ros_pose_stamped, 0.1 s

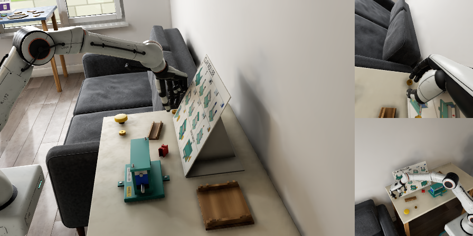R 677 440 55, 5 -4 -100, 50 87 -1, 34, tips 21 39 177, 34 94 178, 9 94 178, -14 57 94, -31 55 85. Base. Camera 596 -1030 730, 6 89 -45, 99 -11 -8
pose: {position: {x: 0.6767, y: 0.4402, z: 0.0545}, orientation: {x: 0.258, y: 0.966, z: -0.013, w: 0.030}}
gripper: {position: 0.0338}
thumb: {thumb_x: 0.0210, thumb_y: 0.0389, thumb_z: 0.1768}
index: {index_x: 0.0340, index_y: 0.0940, index_z: 0.1780}
middle: {middle_x: 0.0088, middle_y: 0.0940, middle_z: 0.1781}
ring: {ring_x: -0.0140, ring_y: 0.0571, ring_z: 0.0936}
little: {little_x: -0.0306, little_y: 0.0552, little_z: 0.0848}
base: {forward: 0.0000, left: 0.0000, turn_left: 0.000}

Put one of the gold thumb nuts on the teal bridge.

pose: {position: {x: 0.6822, y: 0.4421, z: 0.0532}, orientation: {x: 0.260, y: 0.965, z: -0.006, w: 0.032}}
gripper: {position: 0.0337}
thumb: {thumb_x: 0.0211, thumb_y: 0.0389, thumb_z: 0.1769}
index: {index_x: 0.0340, index_y: 0.0939, index_z: 0.1780}
middle: {middle_x: 0.0088, middle_y: 0.0942, middle_z: 0.1782}
ring: {ring_x: -0.0140, ring_y: 0.0575, ring_z: 0.0935}
little: {little_x: -0.0302, little_y: 0.0551, little_z: 0.0848}
base: {forward: -0.0002, left: -0.0001, turn_left: 0.000}
